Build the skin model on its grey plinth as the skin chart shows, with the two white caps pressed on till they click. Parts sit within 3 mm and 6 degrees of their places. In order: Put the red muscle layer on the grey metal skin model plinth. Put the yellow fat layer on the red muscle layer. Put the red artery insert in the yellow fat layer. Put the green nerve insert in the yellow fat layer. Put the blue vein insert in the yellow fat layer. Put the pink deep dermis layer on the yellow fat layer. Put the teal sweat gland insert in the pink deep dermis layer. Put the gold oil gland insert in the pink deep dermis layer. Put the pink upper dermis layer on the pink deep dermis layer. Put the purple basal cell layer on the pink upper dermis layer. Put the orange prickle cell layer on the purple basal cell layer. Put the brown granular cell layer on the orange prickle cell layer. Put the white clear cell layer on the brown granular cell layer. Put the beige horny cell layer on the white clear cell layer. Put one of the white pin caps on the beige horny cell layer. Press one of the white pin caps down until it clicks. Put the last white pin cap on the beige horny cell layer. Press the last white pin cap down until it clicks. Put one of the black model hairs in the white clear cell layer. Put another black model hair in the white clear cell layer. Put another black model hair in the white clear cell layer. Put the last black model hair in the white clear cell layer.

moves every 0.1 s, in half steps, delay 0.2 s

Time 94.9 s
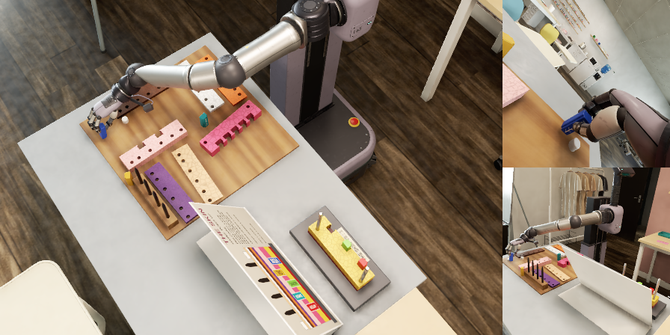C564 R382874472468592478424461447013t512527604i518553605m503554605r490549602e480821482

R611446462
R624456460
R633456460501500497500
R629466457
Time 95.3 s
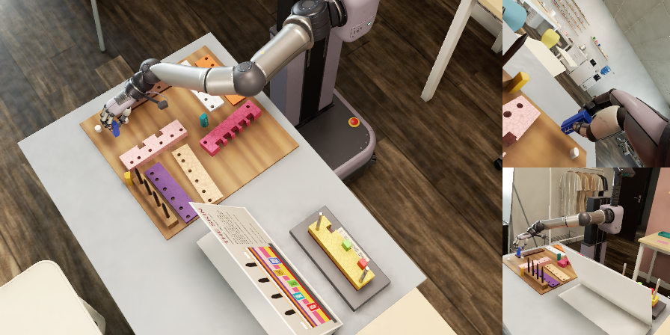C564 R394864467468592478424462447013t512527604i518553605m504553605r490548602e493813470

R625470455
R624472453503500496500
R624470453
R626470452e632476489
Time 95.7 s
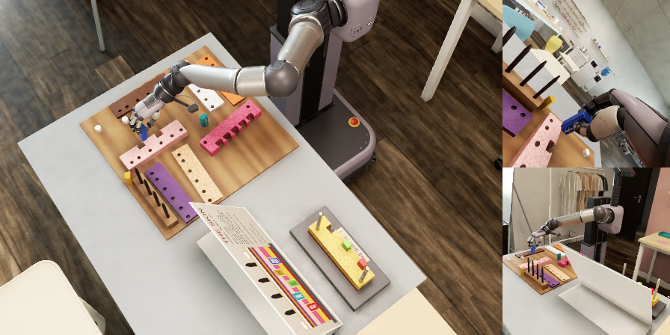C564 R419856458469593479424462448013t512527604i518553605m504553605r490548602e513801461

R624470453504500498500
R623470451
R622468449
R620468448501500497500
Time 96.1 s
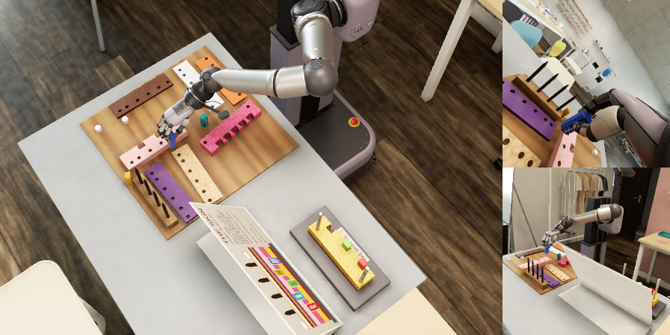C564 R441851449470593480423464447013t512527604i518553605m504553605r490548602e536796459

R620468448
R619468447503500496500
R618470445e585444580
R617468443503500496500
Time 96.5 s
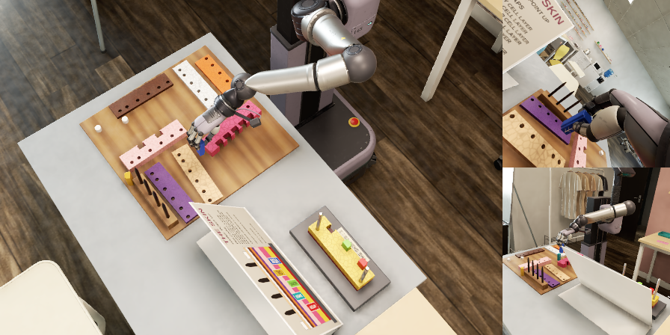C564 R462846440471594481423465447013t512527604i518553605m504553605r490548602e559791465

R615468444
R614468442501500497500
R613466441e426372604
R613462436e410392583
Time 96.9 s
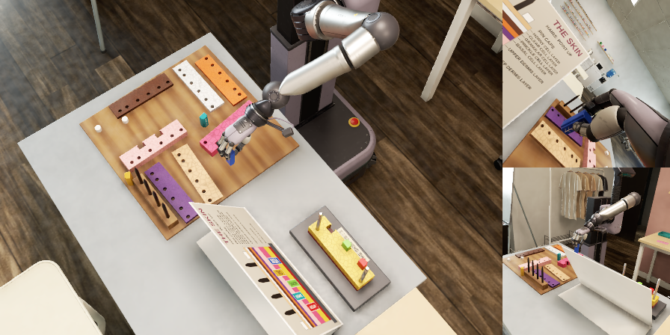C564 R483841430473595482422467447013t512527604i518553605m504553605r490548602e572779480

R614462438e429434553
R616466437t502512496m500495497e456468523
R616468437504500498500e475490504
R613470436e489502488
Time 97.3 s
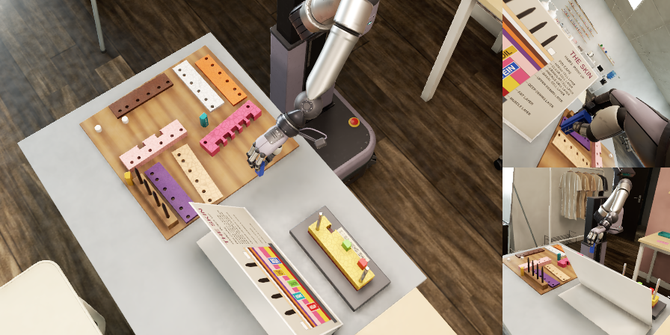C564 R503835418473594482422467447013t512527604i518553605m504553605r490548602e561761495

R612474434503500496500e498512474
R611484433e501522459
R610500431503500496500e508532451
R605526434
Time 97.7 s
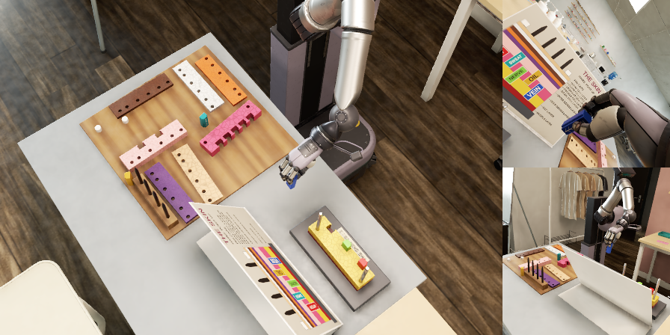C564 R523830406474595484422469446013t513527604i518553605m504553604r490548602e558760494

R597554440
R579584452
R558604465
R538616478e539574455
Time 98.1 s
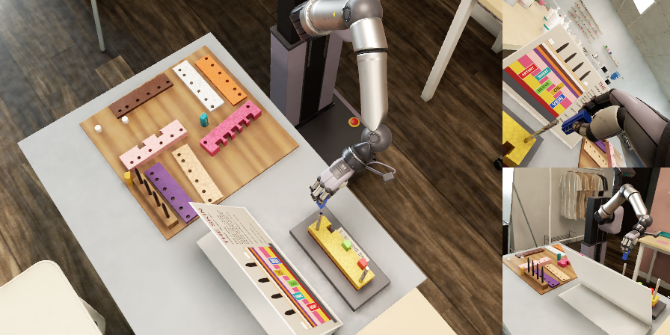C564 R541836394475596485421470446013t513527604i518553605m504553604r490548602e561768484

R525618487e537572463
R513600495499498498500e531560473
R507576501e519544481
R501542502e508526489
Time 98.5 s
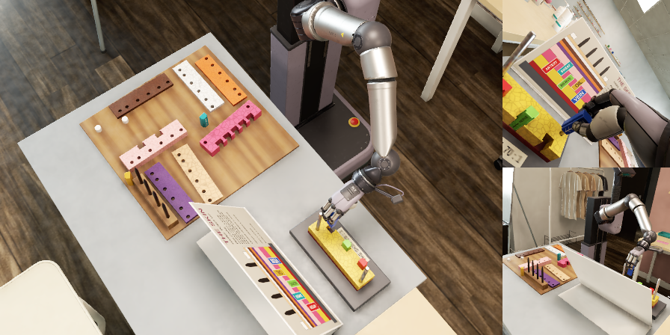C564 R548856390475596485421470446013t513527604i518553605m504553604r490548602e567781475

R499518503
hold
R500498504
hold
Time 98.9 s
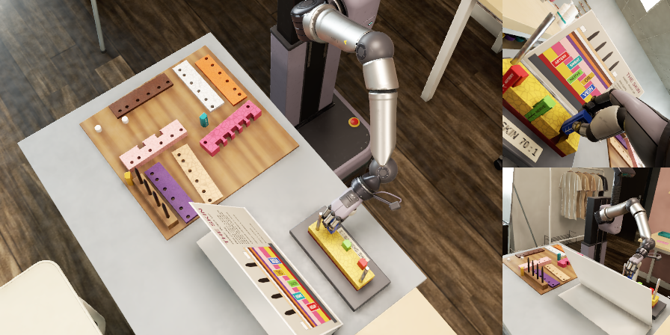C564 R548864389475596485421471446013t513527604i518553605m504553604r490548602e570787472

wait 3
R498496505
Rt500513496m500496499
hold
R499496503
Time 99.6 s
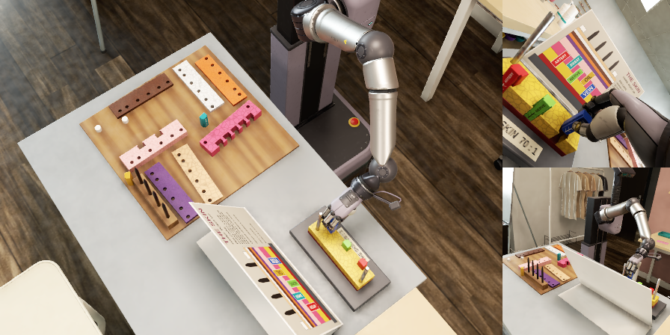C564 R548864390475596485421471446013t513527604i518553605m504553604r490548602e570787473

hold
hold
R500498504500498496500
R499500507499494494500
R499504507501494493500
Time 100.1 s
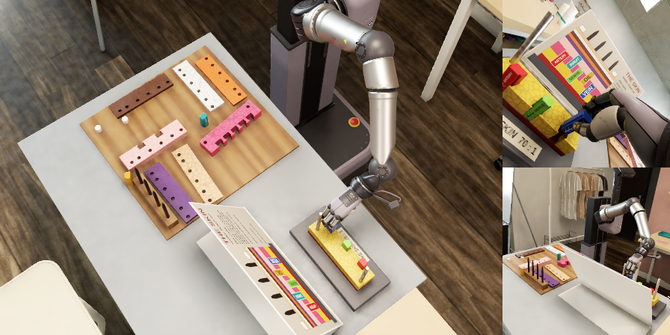C564 R548864390475596484421471446013t513527604i518553605m504553605r490547602e570787473

R499506507500496496500
R500510504501498497500
R501512502
hold
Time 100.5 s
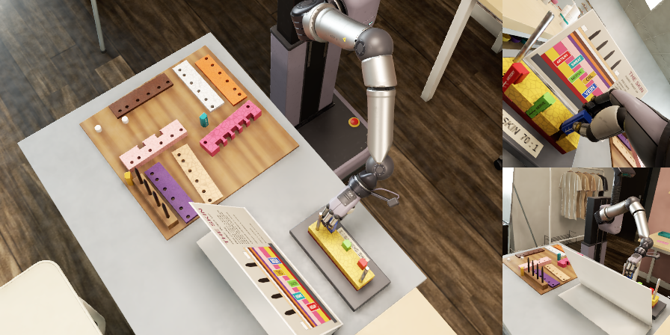C564 R548865391479596484422473444013t513527604i518553605m504553605r490547602e569785473

hold
hold
hold
R500510504
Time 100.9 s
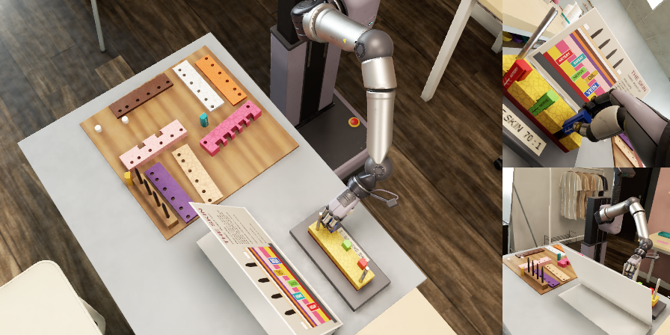C564 R548867391480597484422474443013t513527604i518553605m504553605r490548602e569786473

R500522504
R502532504
R501528502
R501518502
hold
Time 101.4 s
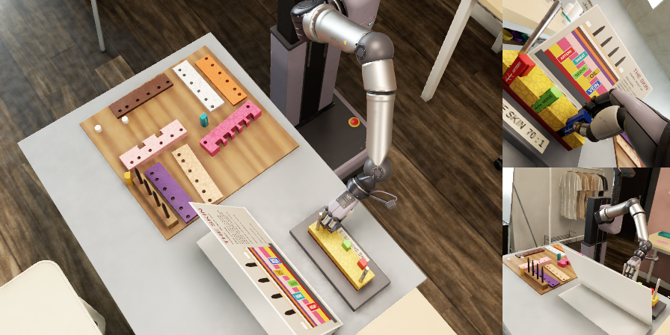C564 R548870391480597484422474443013t513527604i518553605m504553605r490548602e570788472

R502500504
hold
hold
hold
hold
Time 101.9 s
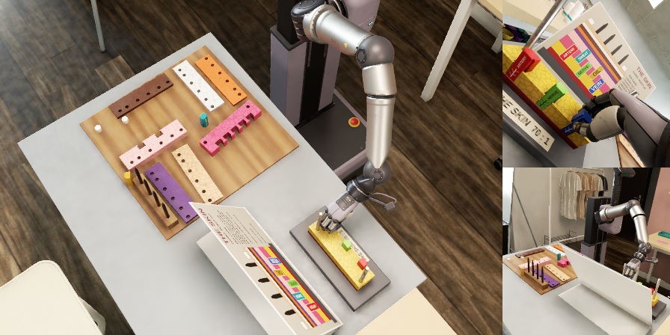C564 R548872391480597484422474443013t513527604i518553605m504553605r490548602e570790471

hold
R501500502
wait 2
R502500504t501509498i500495499m500496499
Rt500503499i500498499m500499499
Rt500499500i500501500m500501500r500501500
R502500504t500498500i500502500m500502500r500503500
Rt500497500i500502500m500502500r500503500
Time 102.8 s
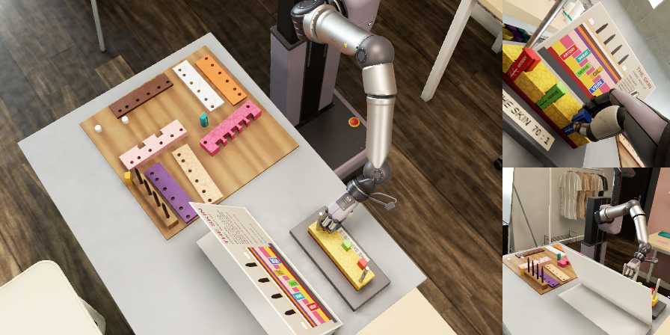C564 R548873391480597484422474443014t513527604i518553605m504554605r490548602e570790471

Rt500498500m500502500
hold
R501492502r500501500
R501476502m500499500
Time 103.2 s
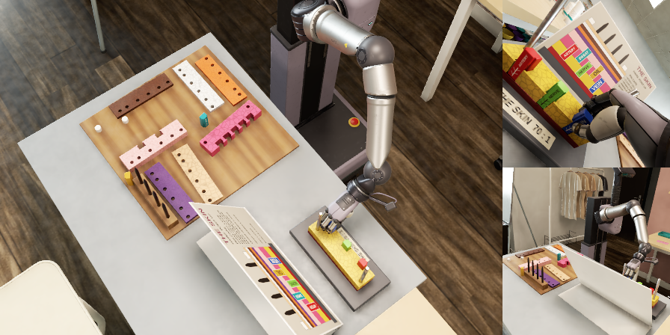C564 R548873391480597484422474443019t512524604i518556605m504556605r490551602e570790471

R502458504
R509452509505500493500
R516460514510500485500e473460509
R525470521517500477500t500499500r500505500
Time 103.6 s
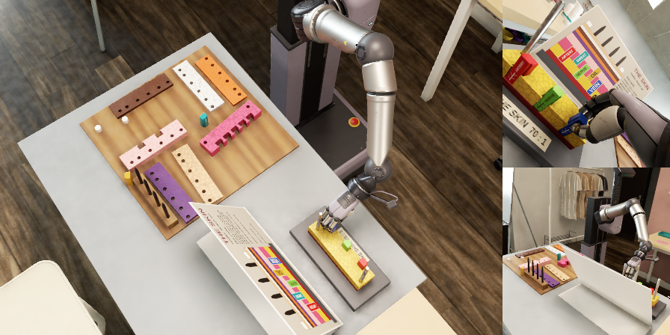C564 R548869391480597484422474443019t512524604i518556605m504556605r490551602e570788472

R531478524520500474500t500498500m500501500
R528482524519500476500r500505500
R524486519517500480500i499501500
R515490512
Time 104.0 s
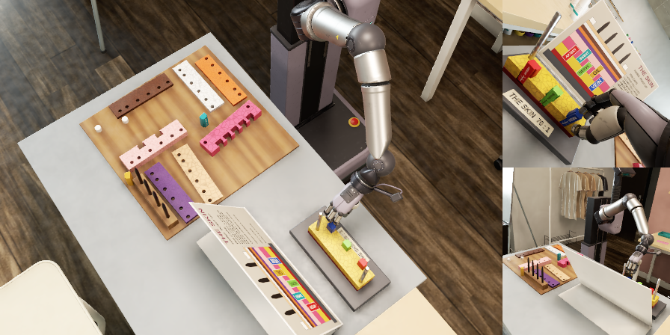C564 R553864395493600494419491441020t512523604i518556605m504556605r490555602e564781473

hold
hold
hold
hold
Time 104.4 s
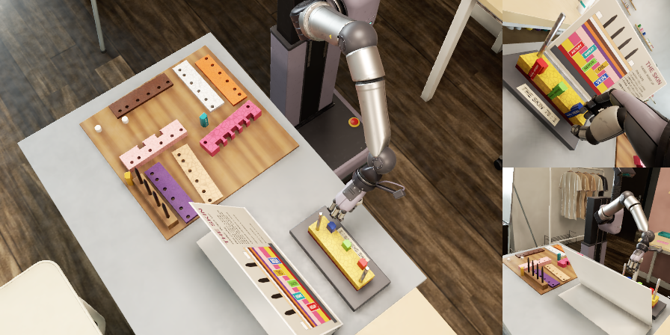C564 R556863397500600500419500441022t512522604i517557605m504557605r490557602e558778473

R509472513t500499500i500501500m500501500r500501500
R518448529t500495500i500504500m500505500r500505500
R506430555500504500500t500487500i500513500m500513500r500511500
R481432580500510500500t500480500i500519500m500516501r500519500e490434566
R452442593500516500500i500516500m500516500e484430576
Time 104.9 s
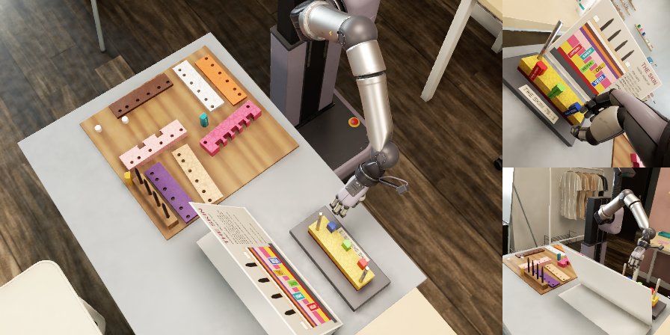C564 R558858399500600500419500441027t512520604i517559605m504560605r490560602e558775475

R433454601500520500500e478436579
R423464603502522499500e473442577
R422466604502522499500m500501500e469448579
R422468602502520499500e469456579
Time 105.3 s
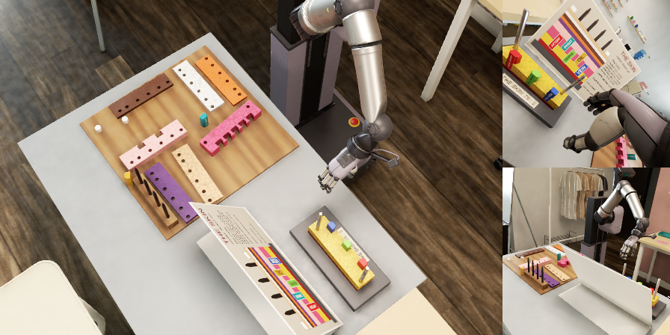C564 R551849413500600499415499447062t512502604i517577605m504576605r490577602e556763488

R427470597501520502500
R438474580501516502500
R453480561501512502500
R474488536
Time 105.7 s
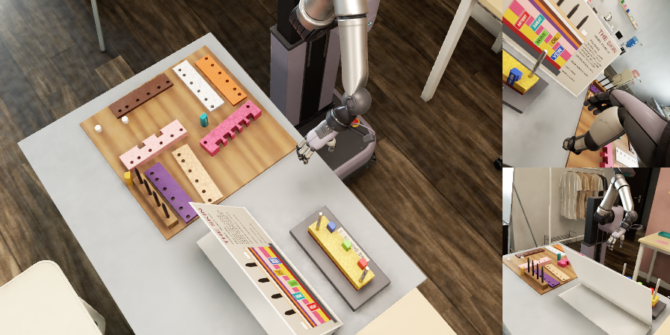C564 R536843432500600499408500460064t512501604i517578605m504578605r490578602e550755502

hold
hold
hold
hold
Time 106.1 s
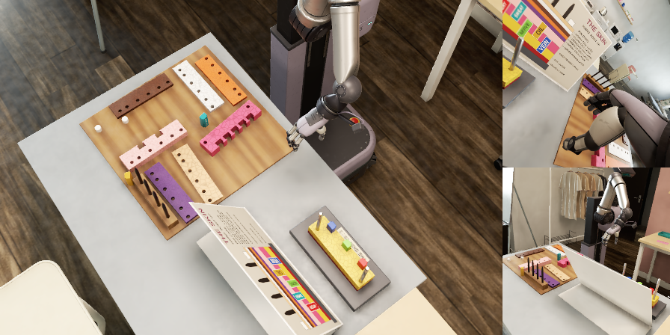C564 R531841439500600499407500463064t512501604i517578605m504578605r490578602e547752509

R501500502500502500500
R498500501
R493502499498502501500
R480504497496504502500
R461508495493508504500e516504492
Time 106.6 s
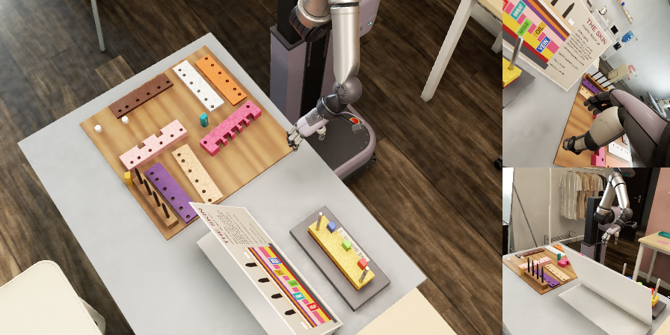C564 R531841438500600500407500464064t512501604i517578605m504578605r490578602e547752509

R442512497489512506500e523508488
R424514497484516508500e530510484
R410512500481518510500e530512480
R394506504479520511500e535516477
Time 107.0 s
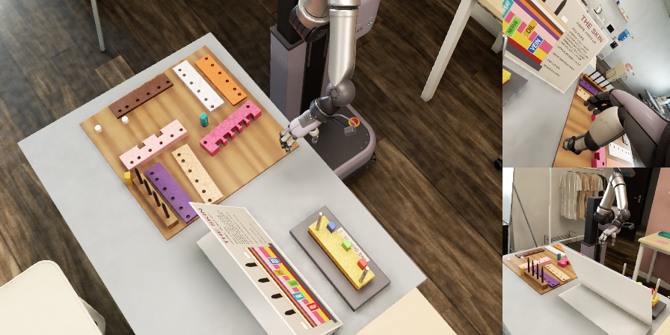C564 R525842437498600496405497468064t512501604i517578605m504577605r490578602e549753507

R385500513476520510500e539520475
R376490522475520513500
R370480537474520516500
R361472553482520521500
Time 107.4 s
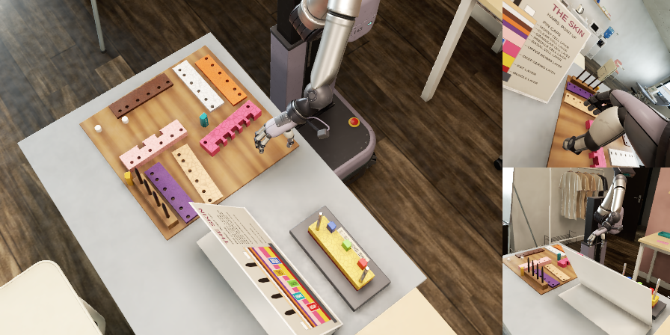C564 R507844437491598485403488480064t512501604i517578605m504577605r490578602e555756503

R354466574493518526500e527532448
R349462595508518528500e511534440
R354458617517520527500e505540432
R377460614517520520500e510558420
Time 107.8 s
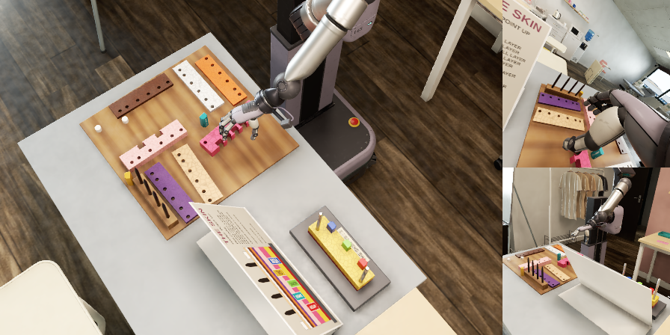C564 R482840445478595476403476493064t512501604i517578605m504577605r490578602e560760497

R425480577510516502500e518574414
R478508527498514483500e528598406
R516536496494518467500e530610412
R532552492493526461500e526618421
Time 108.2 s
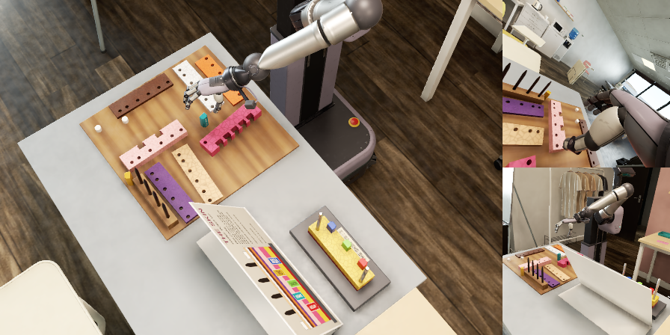C564 R459834464467593486406466501064t512501604i517578605m504577605r490578602e562769484

R538554503497536461500e518618434
R537548519501546463500e512614446
R538540530506552468500e507608458
R535532536509556475500e500600466
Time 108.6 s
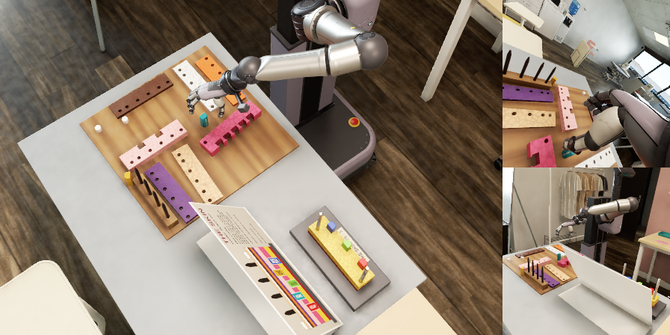C564 R463842463485598486402487515064t512501604i517578605m504577605r490578602e566789470

R533522537510556481500e498592474
R528514537510554488500e492578481
R525510534510548493500e491568487
R520506530510540497500e491556491
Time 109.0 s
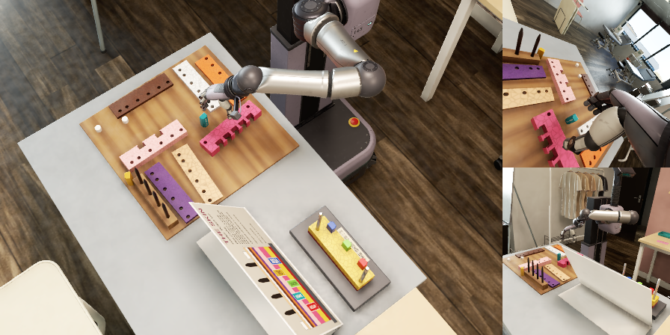C564 R470849469498600493411501546064t512501604i517578605m504577605r490578602e567807463

R517502523508532498500e495542494
R512500514504522500500e494526497
R506500508e499514498
hold
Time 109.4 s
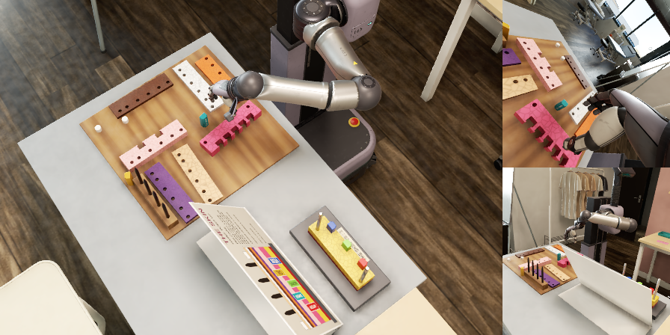C564 R474850474500600499427501568064t512501604i517578605m504577605r490578602e566818461

hold
R501528502
R501562502
R501596502e505542504
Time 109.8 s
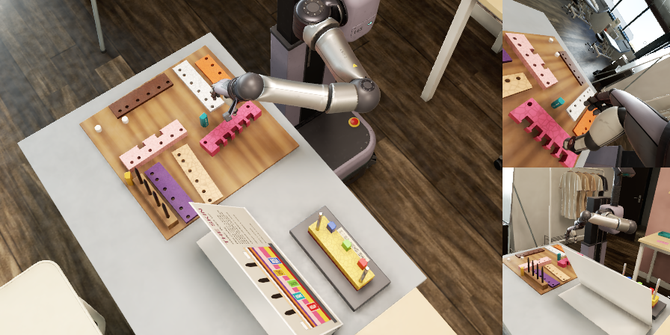C564 R474850475500600500430500572064t512501604i517578605m504577605r490578602e566819461

R501610502e503548505
R501600502e505548506
R503578501e498538505
R503544501
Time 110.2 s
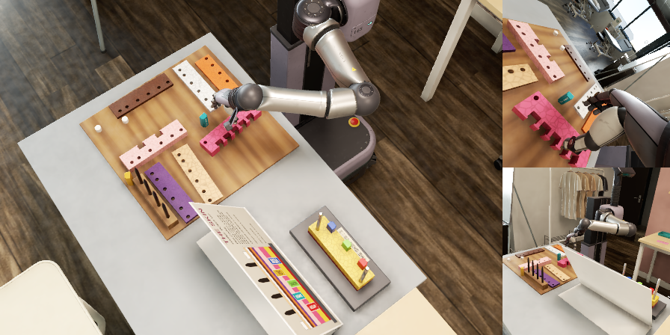C564 R474865475500600500430500572064t512501604i517578605m504577605r490578602e567825462

hold
R501504502
hold
hold
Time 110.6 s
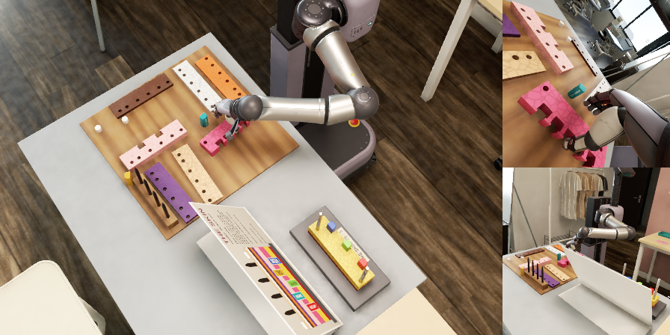C564 R474875475500600500430500572064t512501604i517578605m504577605r490578602e567830463

hold
R502514504
R500532504
R500544504
R500542504
